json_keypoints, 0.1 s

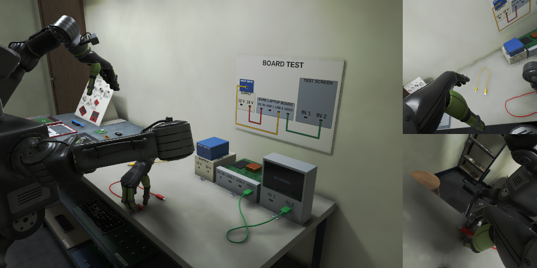R 268 -289 16, -1 -10 -99, -99 16 0, 25, tips 15 26 125, 24 67 126, 6 67 126, -10 40 67, -22 39 59. L 355 -68 358, 0 0 -100, -100 0 0, 96, tips 15 12 123, 21 -106 124, 4 -106 125, -13 -107 122, -28 -104 102. Base. Camera -315 -890 521, 81 50 -31, 53 -85 0
{"right": {"points": [269.3, -277.2, 135.4, 290.1, -292.9, 16.1, 245.4, -285.7, 16.0], "thumb": [15.3, 26.4, 124.6], "index": [23.9, 66.5, 125.6], "middle": [6.3, 67.0, 125.5], "ring": [-9.8, 40.1, 66.6], "little": [-21.7, 38.6, 59.3]}, "left": {"points": [355.2, -67.8, 477.9, 297.0, -67.6, 358.0, 413.0, -67.6, 357.8], "thumb": [15.0, 12.0, 123.1], "index": [21.1, -105.6, 124.2], "middle": [4.0, -106.2, 125.3], "ring": [-12.6, -106.9, 121.5], "little": [-28.2, -104.4, 102.2]}, "base": [0.0, 0.0, 0.000]}

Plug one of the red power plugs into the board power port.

{"right": {"points": [269.7, -277.1, 134.3, 290.7, -292.9, 15.1, 245.9, -285.7, 14.8], "thumb": [15.4, 26.6, 124.6], "index": [23.4, 65.6, 125.1], "middle": [6.0, 67.0, 125.5], "ring": [-9.8, 39.4, 66.0], "little": [-21.4, 38.4, 58.8]}, "left": {"points": [355.0, -67.9, 478.1, 296.7, -67.7, 358.2, 412.7, -67.7, 358.0]}}
